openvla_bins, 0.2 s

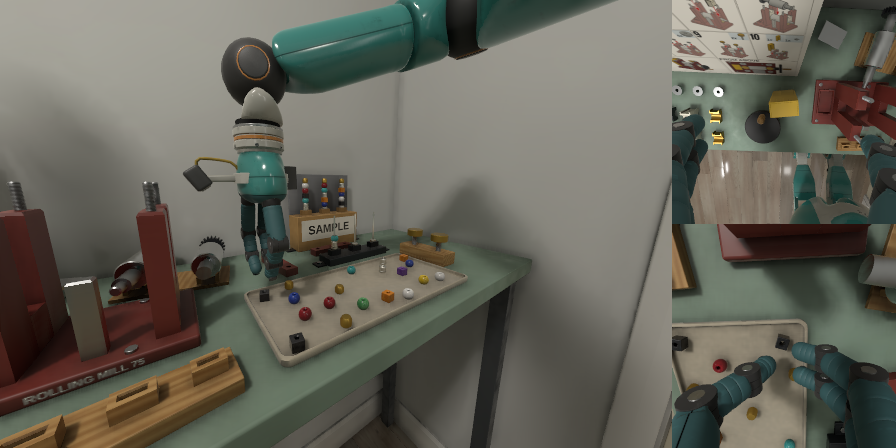R -94 56 308, 1 98 18, -58 -14 80, 13, tips 0 -15 145, 12 15 147, -12 15 147. L -421 -155 97, 0 98 18, 83 -10 55, 126, tips 0 75 145, 12 -74 147, -12 -74 147. Base. Head -34 10. Camera 944, 0 -98 -18

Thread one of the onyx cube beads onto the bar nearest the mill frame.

126 134 126 128 128 128 27 128 128 128 128 128 128 128 128 128 128 128 128 128 128 128 255 128 128 128 128 128 128 128 128 128 128 128 128 128 128
